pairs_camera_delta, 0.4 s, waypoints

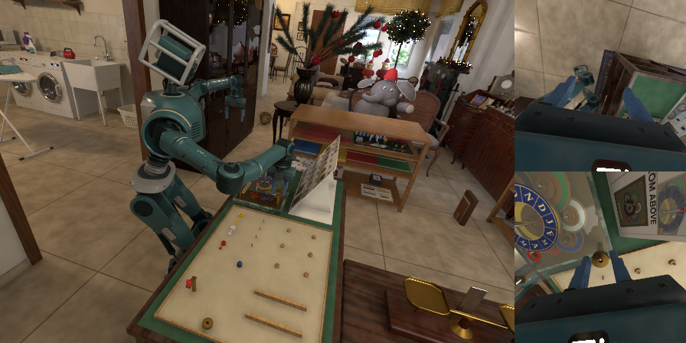R 93 85 1149, -7 87 49, 92 25 -31, 36. L -133 -313 1560, -9 88 47, 95 22 -24, 86. Base. Camera 714, 9 -88 -47

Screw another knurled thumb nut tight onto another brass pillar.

R: position x=+1 y=-1 z=+1 rotation rx=+4.3 ry=-45.1 rz=-25.1 | L: rotation rx=+0.2 ry=-0.1 rz=+0.1 | base forward=+0 left=+0 turn_left=+0.0
